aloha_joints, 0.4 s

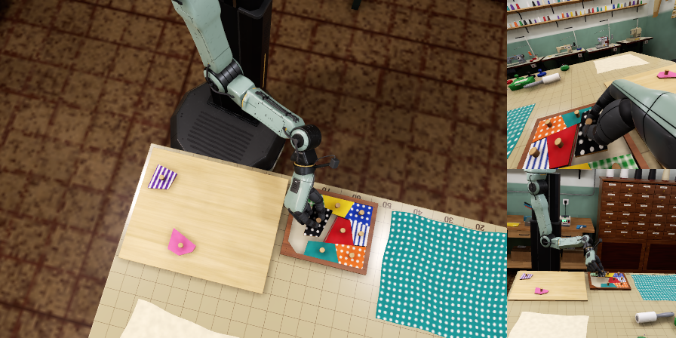R joints -72 8 100 -40 -68 106, 379 543 76, 20 68 -71, 96 -28 1, 2, tips 19 39 149, 22 67 150, 8 52 84, -13 49 74. Torso joints 721. Camera 655 457 1411, -24 -11 -96, -45 90 1
[-1.260, 0.136, 1.742, -0.692, -1.180, 1.850, 0.01, 0.019, 0.039, 0.149, 0.022, 0.067, 0.150, 0.008, 0.052, 0.084, -0.013, 0.049, 0.074, 0.721]

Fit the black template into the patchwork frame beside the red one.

[-1.294, 0.174, 1.636, -0.738, -1.172, 1.943, 0.00, 0.020, 0.042, 0.148, 0.023, 0.065, 0.150, 0.008, 0.052, 0.084, -0.013, 0.049, 0.074, 0.721]
